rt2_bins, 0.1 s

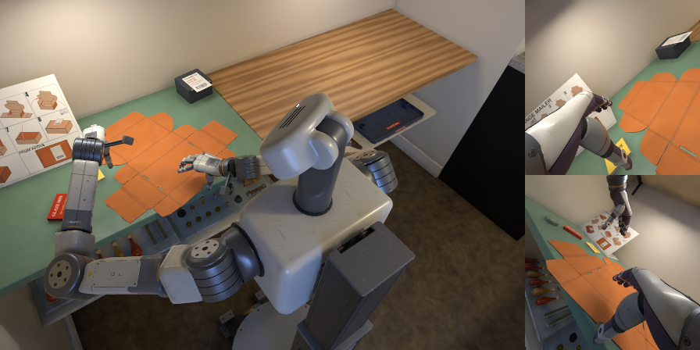R 529 59 889, 39 27 -88, 72 51 47, 96, tips 15 -12 123, 21 106 124, 4 106 125, -13 107 122, -28 104 102. L 702 275 1008, 30 -9 -95, -93 20 -31, 96, tips 15 12 123, 21 -106 124, 4 -106 125, -13 -107 122, -28 -104 102. Base. Camera -240 343 1873, 51 -38 -77, -57 -82 3

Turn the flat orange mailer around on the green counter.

0 128 128 128 128 128 128 0 128 128 128 128 128 128 128 128 128 128 128 128 128 128 128 141 126 117 127 121 124 0 128 128 128 128 128 128 128 128 128 128 128 128 128 128 128 128 128 128
